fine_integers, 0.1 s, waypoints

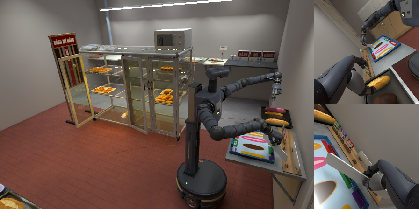R 577 -171 103, 13 8 -99, 80 58 15, 0, tips 15 40 125, 24 55 125, 6 55 125, -10 41 57, -22 41 52. L 486 392 232, 4 -25 -97, -14 96 -26, 68, tips 15 -5 124, 24 -88 126, 6 -88 125, -10 -40 66, -21 -39 60. Base. Camera 564 -1518 959, -53 73 -42, 82 57 -5
57727,-17107,10291,13912,27196,1966,0,1487,4034,12466,2390,5452,12520,582,5467,12509,-964,4119,5690,-2171,4110,5171,48607,39188,23182,-2271,30866,-4037,6763,1508,-548,12441,2375,-8780,12556,581,-8842,12533,-981,-4016,6640,-2086,-3878,5971,0,0,0

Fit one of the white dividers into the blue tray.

53453,-17929,10365,8866,29362,2252,0,1700,5539,11864,2225,4722,12243,536,4730,12149,-1013,4359,5545,-2161,4177,5100,48529,39268,23129,-2469,30865,-4018,6768,1525,-505,12435,2377,-8710,12556,584,-8781,12531,-1007,-3971,6648,-2115,-3868,6051,-5,0,3
